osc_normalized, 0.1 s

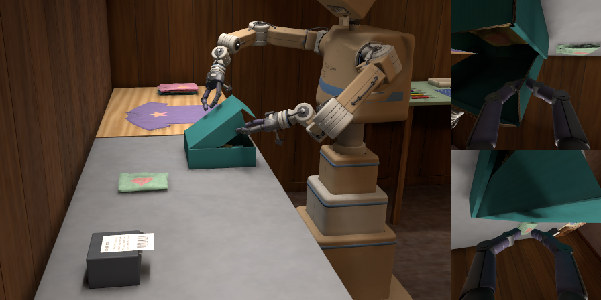R 549 -78 182, 28 65 -71, -57 71 42, 16, tips 0 -17 146, 0 16 146. L 459 115 142, 88 -38 -29, 36 93 -11, 0, tips 0 7 145, 0 -7 146. Base. Camera 746 1788 628, -13 -94 -32, -99 14 0

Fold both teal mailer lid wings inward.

[0.001, 0.011, -0.017, 0.002, 0.008, 0.006, 0.74, 0.000, 0.000, 0.000, 0.000, 0.000, 0.000, 0.000, 0.000, 0.000, 0.000, 0.000, 0.000, 1.00, 0.000, 0.000, 0.000, 0.000, 0.000, 0.000, 0.000, 0.000, 0.000]
